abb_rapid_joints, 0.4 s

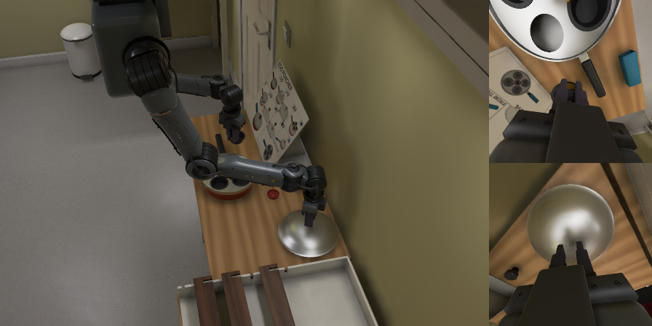R joints 15 4 13 67 -2 -83 19, 504 -352 78, 0 0 -100, -51 -86 -1, 24. L joints -10 2 -17 101 -46 -92 -67, 320 96 110, 0 0 -100, -76 65 0, 15. Torso joints 778. Base. Camera 65 -1380 1428, 14 70 -70, 98 -21 -1
T_ROB_R: MoveAbsJ [15.1,3.5,12.8,67.3,-2.3,-82.7,19.3], vmax, fine, tool0;
T_ROB_R: g_MoveTo 23.9;
T_ROB_L: MoveAbsJ [-9.6,1.9,-16.8,101.0,-46.3,-91.8,-67.3], vmax, fine, tool0;
T_ROB_L: g_MoveTo 15.4;
Set_torso [777.8];
Set_base [0.0,0.0,0.0];

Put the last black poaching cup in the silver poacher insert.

T_ROB_R: MoveAbsJ [15.1,3.5,12.9,67.4,-2.4,-82.7,19.3], vmax, fine, tool0;
T_ROB_L: MoveAbsJ [-4.9,-0.1,-31.8,97.1,-43.0,-94.0,-59.7], vmax, fine, tool0;
T_ROB_L: g_MoveTo 11.5;
Set_base [-0.1,-0.2,0.0];
